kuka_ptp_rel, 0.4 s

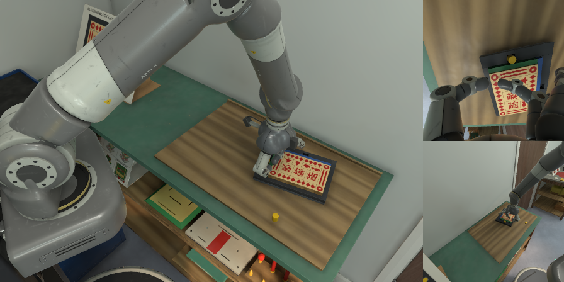R joints 14 47 18 105 -35 34 -7, 609 13 70, 5 1 -100, 94 35 5, 15, tips 0 -20 158, 30 123 158, 0 18 160, -30 124 157. Torso joints 839. Camera 123 -485 805, 36 64 -68, 87 -49 0

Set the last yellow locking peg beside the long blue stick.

PTP_REL {A1 5.69, A2 -4.10, A3 -5.46, A4 8.26, A5 6.37, A6 -7.15, A7 13.49}
GRIP(16.1)
SET_torso({t1 -1.0})
